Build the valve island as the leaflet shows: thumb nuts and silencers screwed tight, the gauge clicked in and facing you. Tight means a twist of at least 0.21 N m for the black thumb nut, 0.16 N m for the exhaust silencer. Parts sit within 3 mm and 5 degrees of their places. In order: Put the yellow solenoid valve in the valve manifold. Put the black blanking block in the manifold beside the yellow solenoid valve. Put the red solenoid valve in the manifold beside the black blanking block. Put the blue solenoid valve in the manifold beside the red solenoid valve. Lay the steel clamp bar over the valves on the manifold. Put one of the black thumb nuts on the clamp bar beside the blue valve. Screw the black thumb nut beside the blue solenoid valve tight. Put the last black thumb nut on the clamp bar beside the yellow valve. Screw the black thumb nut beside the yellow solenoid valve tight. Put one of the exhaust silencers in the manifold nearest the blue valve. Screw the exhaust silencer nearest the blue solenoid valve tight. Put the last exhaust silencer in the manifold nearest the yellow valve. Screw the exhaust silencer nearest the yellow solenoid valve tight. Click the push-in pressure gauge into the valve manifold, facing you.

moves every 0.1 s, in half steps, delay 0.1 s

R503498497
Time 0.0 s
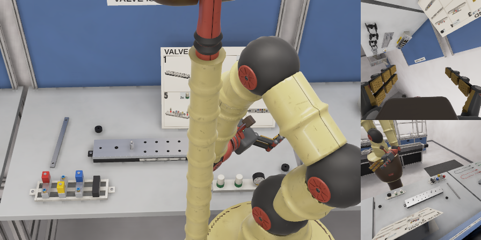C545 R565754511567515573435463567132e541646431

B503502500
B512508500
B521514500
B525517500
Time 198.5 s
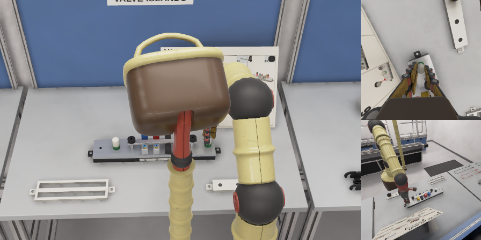C545 R526825552499600500463499407021e541700464

hold
hold
hold
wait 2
R501496498500454500500
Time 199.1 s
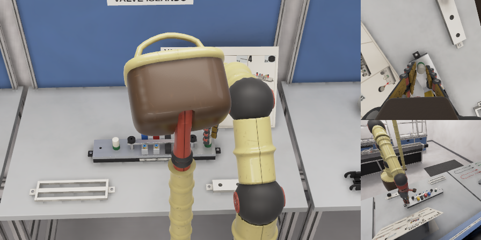C545 R527825552499600500461499408028e541700464

R501496498500406500500
R501496498500384500500
R503498497502384501500
R503498497502384501500
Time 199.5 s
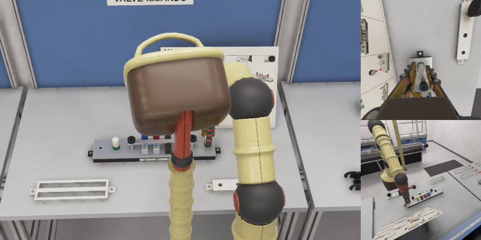C545 R527825552500600499522499402028e541700465

R504496498500382500500
R503496500501382498500
R501498498500384500500
R501498498500384500500
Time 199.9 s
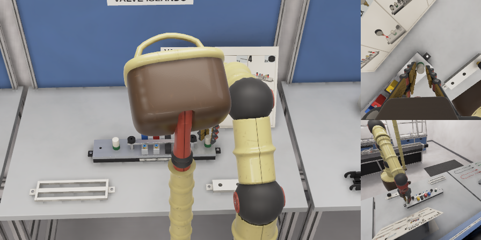C545 R527825552500600500587500451028e541700464

R501496498500382500500
R501496498502382501500
R503496497500384500500
R503496497500384500500
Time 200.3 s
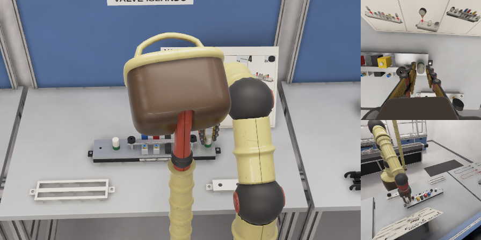C545 R527825552500600500595500532028e541700464

R501498498500384500500
R503498500500384500500
R503498500500382500500
R501496498502382501500
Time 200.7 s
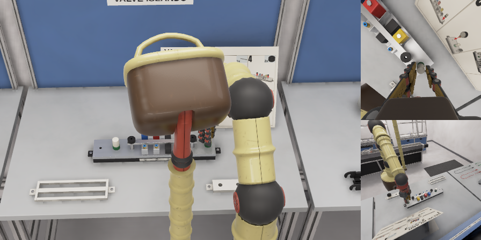C545 R527825552501600500541500591028e541700465

R503496497502384501500
R503496497500384500500
R503496497500382500500
R501498498500382500500
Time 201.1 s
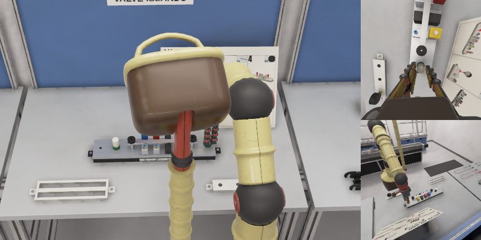C545 R527825552500600500459500591028e541700464

R501498498502384501500
R501498498502384501500
R503496497500390500486
R503496497500428500500
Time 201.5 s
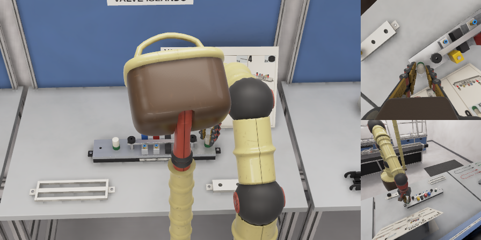C545 R527825552500600500405500532028e541700464

R501496498500468500500
hold
hold
hold
